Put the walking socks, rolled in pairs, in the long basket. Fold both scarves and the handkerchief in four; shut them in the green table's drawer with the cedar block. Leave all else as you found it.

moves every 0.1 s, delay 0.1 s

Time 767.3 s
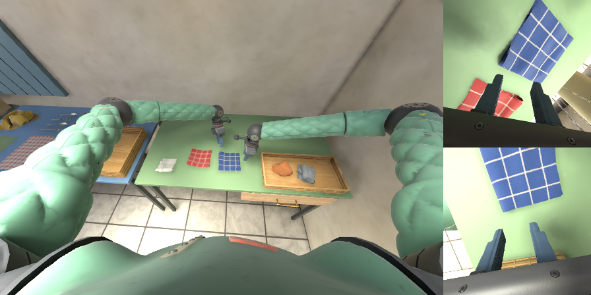C553 R535689374488599505506496600036e650580331 L498693404510591460539459417046e399589357 E500552

R504504465516500497500 L502496493504491504500
R504505465516501497503 L503497493505491505500
R504505465516500497500e507519486 L503497493505491505503
R504505465516500498500e506519486 L503497492504491505500
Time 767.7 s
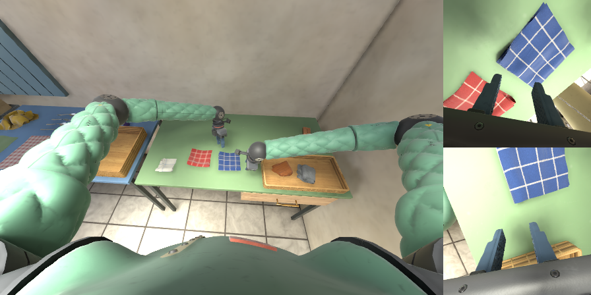C553 R537691359492596528507472596036e655587324 L499693401509594467552468421049e397586358 E500552

R505505466515500498500 L503497493504491504500
R506506467516500497500 L503498493504491504500
R507507469516501497500 L502499493504491505503e507496503
R509509469515501498500 L503499493504490504500e508496504
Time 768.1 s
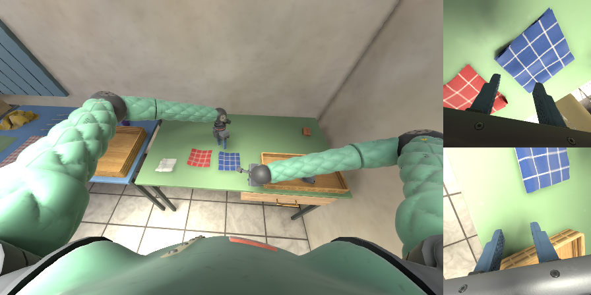C553 R540694347495588547505454588039e657594319 L500692399507596473563475426049e396584358 E500552

R512512470514501498503 L503498493504489503500
R515518469513501497500e502523481 L503500492504488503500
R517523468513501497500e501524480 L504500492504488503505
R520527468514501498500e502523479 L504500492504488503500
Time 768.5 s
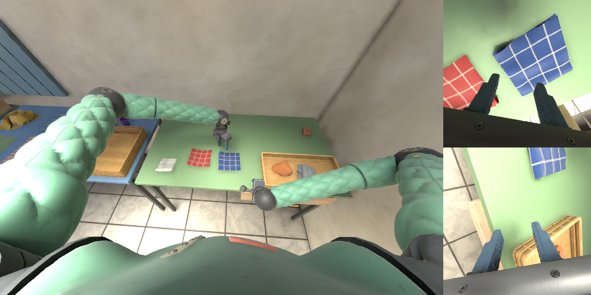C553 R545699335499577564505436577042e659605310 L502692397505598480576483437052e396581359 E500552

R523529470514502498500 L504500492504488503500
R525529473513502498500 L504499493504487503500
R526528475513501498500 L504500494504487503504
R526525480513501498500e506518471 L504500494504488503500
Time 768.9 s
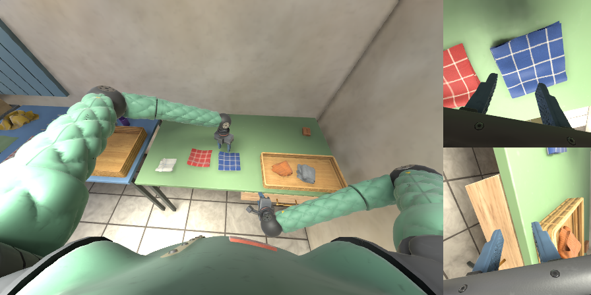C552 R556714321503561579504421561042e660617297 L504693394503599488588491453061e398580360 E500552

R528523484512501498500e507515470 L504500495503488503500
R530522486509501498500 L504500495503489502500
R531520488507501499500e509503479 L504501495503490501504
R533519490506500499500e510499480 L503502496503489501500
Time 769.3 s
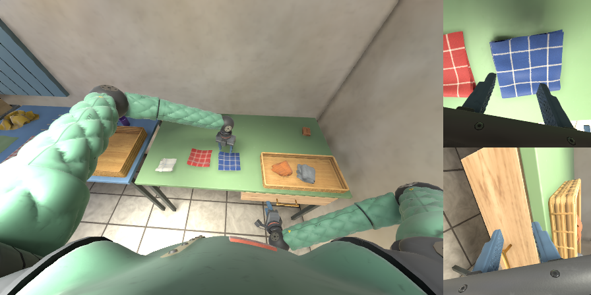C552 R569724315505547588503412547042e663622285 L507693392501600493595497469065e399580361 E500552

R537520490505500499500e510496483 L504501496502489501500
R538518492505500500500e508495488 L504501496502490501500
R539517493505500500500e510496484 L504502497503490501504
R539516494505500499500 L504502497503490500500
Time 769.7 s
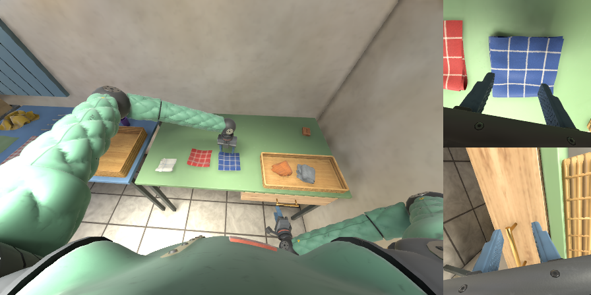C552 R585733311505540592503408540042e668621277 L509695391500600497599499484069e401581361 E500552

R534513496504500499500 L504500497502491500500e509503502
R528509498503500500500 L502500498502493500500
R520506499502500500500 L501500498501496500500
R510502499 L500500498500498500500
